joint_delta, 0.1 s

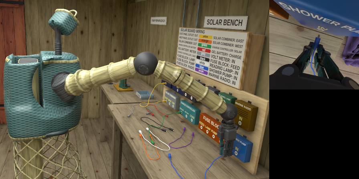R joints 126 42 1 63 154 53 163, 826 -734 90, 10 -1 -99, -7 -100 0, 13. Torso joints 654. Base. Camera -95 -1675 726, 36 90 -26, 93 -36 5

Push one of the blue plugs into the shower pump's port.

R488507527485478511511487 B500500500
